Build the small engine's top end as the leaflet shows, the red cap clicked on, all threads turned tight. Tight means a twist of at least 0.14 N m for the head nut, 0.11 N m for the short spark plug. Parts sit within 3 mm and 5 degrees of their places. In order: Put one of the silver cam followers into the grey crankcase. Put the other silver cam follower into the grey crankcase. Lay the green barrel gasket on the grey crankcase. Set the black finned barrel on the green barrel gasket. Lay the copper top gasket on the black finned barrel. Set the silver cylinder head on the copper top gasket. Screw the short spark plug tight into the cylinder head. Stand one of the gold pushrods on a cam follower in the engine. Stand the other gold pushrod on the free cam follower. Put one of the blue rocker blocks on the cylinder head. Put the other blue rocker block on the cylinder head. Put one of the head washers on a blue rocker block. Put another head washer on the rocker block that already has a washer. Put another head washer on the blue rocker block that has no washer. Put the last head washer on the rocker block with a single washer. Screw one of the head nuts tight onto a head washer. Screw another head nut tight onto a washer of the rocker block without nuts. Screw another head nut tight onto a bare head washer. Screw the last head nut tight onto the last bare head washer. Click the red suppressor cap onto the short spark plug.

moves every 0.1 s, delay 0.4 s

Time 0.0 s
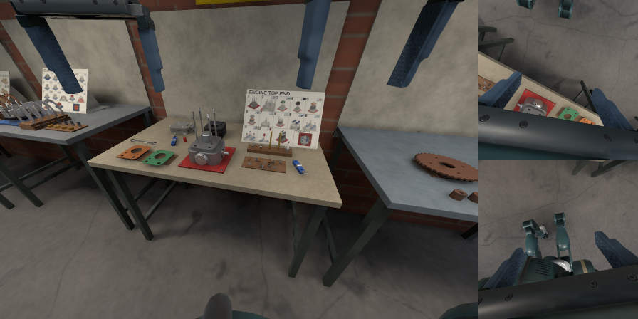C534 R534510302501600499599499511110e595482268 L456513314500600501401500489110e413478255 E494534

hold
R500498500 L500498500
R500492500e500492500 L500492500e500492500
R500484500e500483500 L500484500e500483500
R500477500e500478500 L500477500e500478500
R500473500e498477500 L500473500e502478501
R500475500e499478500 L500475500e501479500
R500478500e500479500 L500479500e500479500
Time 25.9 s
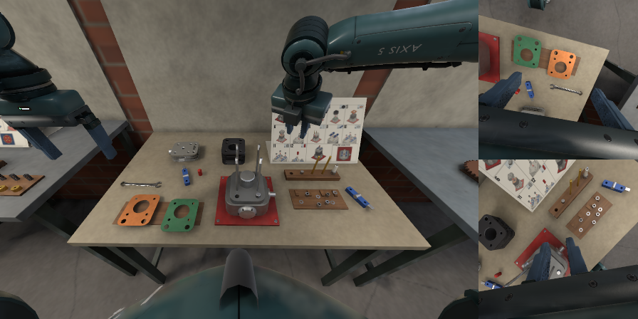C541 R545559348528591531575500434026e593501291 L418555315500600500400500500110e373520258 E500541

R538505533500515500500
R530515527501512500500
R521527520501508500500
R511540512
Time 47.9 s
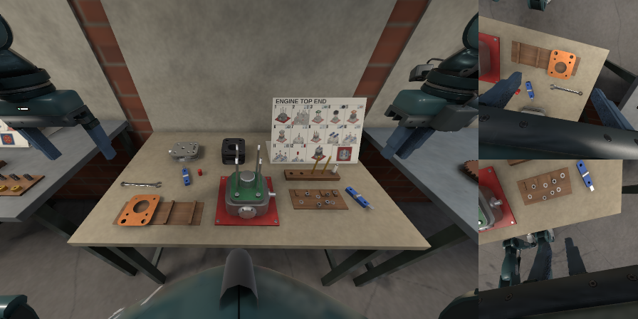C541 R583557315500600500600500500023e629521259 L418556315500600500400500500110e372527261 E500541

B551484501
B556482501
B557482501
B554483500
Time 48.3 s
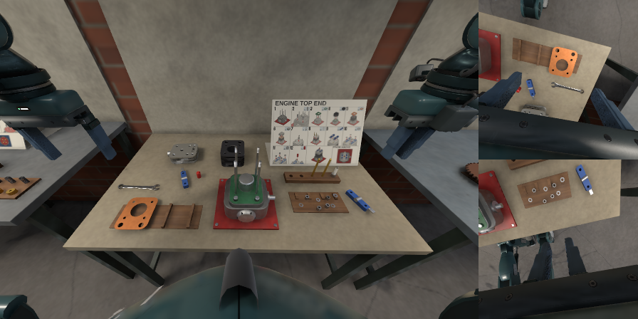C541 R583556316500600501600500500023e630521262 L418555315500600500400500500110e373527264 E500541

B547485500
B536488500
B522493500
B508498500
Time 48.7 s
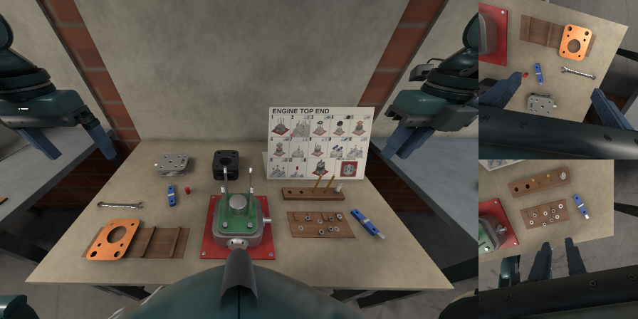C541 R583557315500600500600500500023e629521262 L418555315500600500400500500110e373527263 E500541

hold
hold
hold
hold
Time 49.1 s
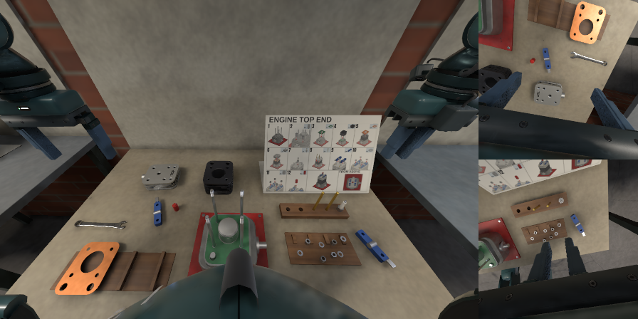C541 R583557315500600500600500500023e628521258 L418556315500600500400500500110e372527260 E500541

hold
L501501501500499500496
L510507508500493500500
L520515517500487500495
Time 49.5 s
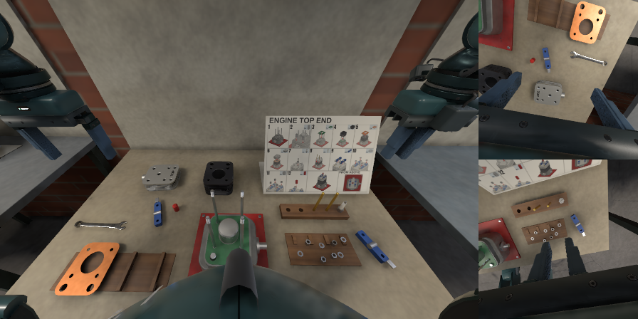C541 R583557315500600500600500500023e629521259 L418555315500600500400500500110e372527261 E500541

L528521524500481500500
L532523528500478500494
L533524529500477500500
L534525529500477500495
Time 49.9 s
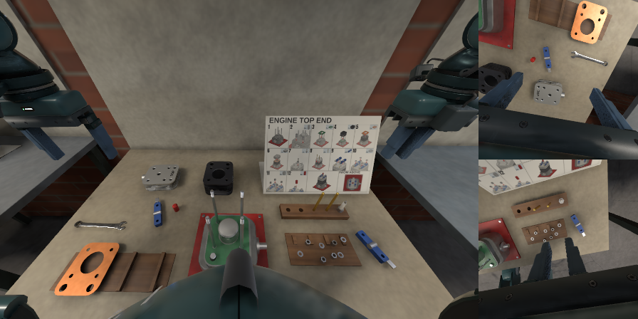C541 R583557315500600500600500500023e629521259 L421558317500600500400500493102e374526265 E500541

L534525530500477500500e526496533
L534525530501476500494e528498532
L534524530501476501500
L534525529500477500495
